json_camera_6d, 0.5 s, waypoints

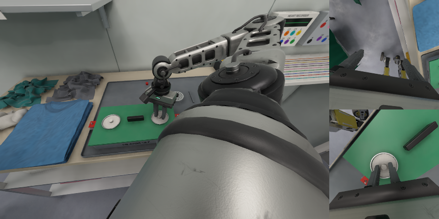R -20 24 507, -5 76 65, -92 -30 27, 24. L -518 195 107, 0 67 74, 50 -64 58, 110. Base. Head -60 48. Camera 466, 0 -67 -74
{"right": {"position": [-0.020, 0.024, 0.507], "rotation": [-0.398, 0.581, -0.710, -0.916, -0.298, 0.270], "gripper": 0.024}, "left": {"position": [-0.518, 0.195, 0.107], "rotation": [-0.867, -0.370, 0.334, 0.499, -0.644, 0.581], "gripper": 0.110}, "base": [0.000, 0.000, 0.000], "head": [-1.047, 0.836]}

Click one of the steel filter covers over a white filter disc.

{"right": {"position": [-0.001, -0.035, 0.502], "rotation": [-0.400, 0.603, -0.691, -0.916, -0.298, 0.270], "gripper": 0.024}, "left": {"position": [-0.518, 0.195, 0.107], "rotation": [-0.867, -0.370, 0.334, 0.499, -0.644, 0.581], "gripper": 0.110}, "base": [0.000, 0.000, 0.000], "head": [-1.047, 0.836]}
